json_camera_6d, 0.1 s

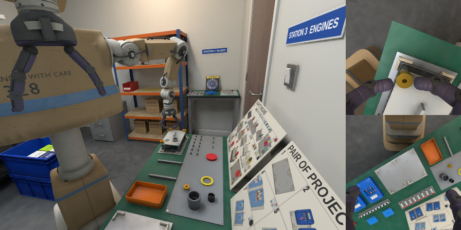R -223 -40 325, 6 94 34, 75 -27 60, 126, tips 0 -74 146, 0 74 147. L -17 93 1035, 6 94 34, 99 -9 9, 27, tips 0 22 130, 0 -21 130. Base. Camera 1287, -7 -94 -34
{"right": {"position": [-0.223, -0.040, 0.325], "rotation": [-0.656, -0.219, 0.722, 0.752, -0.270, 0.601], "gripper": 0.126, "thumb": [0.000, -0.074, 0.146], "index": [0.000, 0.074, 0.147]}, "left": {"position": [-0.017, 0.093, 1.035], "rotation": [-0.112, -0.331, 0.937, 0.992, -0.094, 0.085], "gripper": 0.027, "thumb": [0.000, 0.022, 0.130], "index": [0.000, -0.021, 0.130]}, "base": [0.000, 0.000, 0.000]}

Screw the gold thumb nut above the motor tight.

{"right": {"position": [-0.223, -0.040, 0.325], "rotation": [-0.656, -0.218, 0.723, 0.752, -0.270, 0.601], "gripper": 0.126, "thumb": [0.000, -0.074, 0.146], "index": [0.000, 0.074, 0.147]}, "left": {"position": [-0.017, 0.092, 1.035], "rotation": [-0.557, -0.251, 0.792, 0.828, -0.243, 0.506], "gripper": 0.027, "thumb": [0.000, 0.022, 0.130], "index": [0.000, -0.022, 0.131]}, "base": [0.000, 0.000, 0.000]}
